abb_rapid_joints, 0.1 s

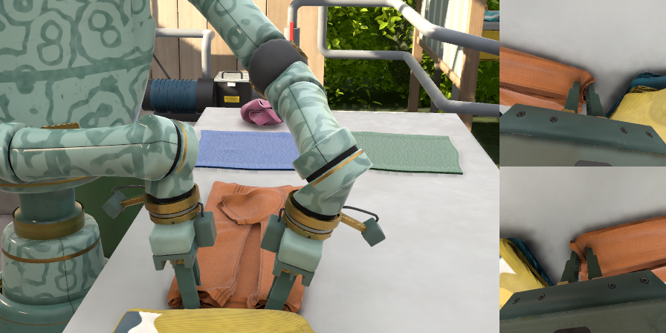R joints 37 -14 -42 64 162 110 134, 445 84 816, 2 16 -99, -82 57 7, 15. L joints 55 15 -50 49 98 -112 -68, 516 169 818, -26 -20 -95, 79 -60 -9, 14. Torso joints 375. Base. Camera 1168 -237 1269, -82 46 -33, 49 87 0
T_ROB_R: MoveAbsJ [37.3,-14.2,-41.9,64.4,161.9,109.6,134.0], vmax, fine, tool0;
T_ROB_R: g_MoveTo 15.1;
T_ROB_L: MoveAbsJ [55.4,15.3,-49.9,49.2,97.8,-112.2,-67.6], vmax, fine, tool0;
T_ROB_L: g_MoveTo 13.9;
Set_torso [374.6];
Set_base [0.0,0.0,0.0];

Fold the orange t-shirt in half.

T_ROB_R: MoveAbsJ [36.7,-14.5,-42.3,64.8,161.5,109.7,134.3], vmax, fine, tool0;
T_ROB_R: g_MoveTo 9.2;
T_ROB_L: MoveAbsJ [54.7,16.2,-49.9,50.7,98.1,-112.4,-67.1], vmax, fine, tool0;
T_ROB_L: g_MoveTo 9.0;
